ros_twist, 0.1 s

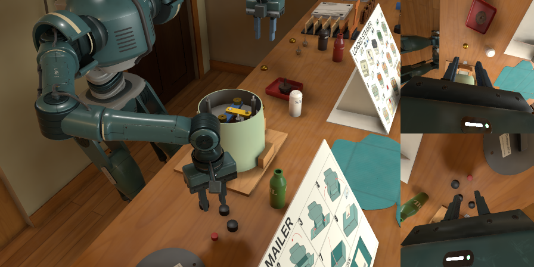R 543 -322 98, 0 1 -100, -62 -78 -1, 34. L 427 267 256, 0 1 -100, 100 -1 0, 38. Base. Camera 882 -836 761, -45 66 -60, 86 50 -10

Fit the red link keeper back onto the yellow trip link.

right_twist: {linear: {x: 0.011, y: -0.045, z: -0.165}, angular: {x: -0.02, y: -0.05, z: -0.37}}
right_gripper: {position: 0.034}
left_twist: {linear: {x: 0.000, y: 0.000, z: 0.000}, angular: {x: 0.00, y: 0.00, z: 0.00}}
left_gripper: {position: 0.038}
cmd_vel: {linear: {x: 0.000, y: 0.000}, angular: {z: 0.00}}
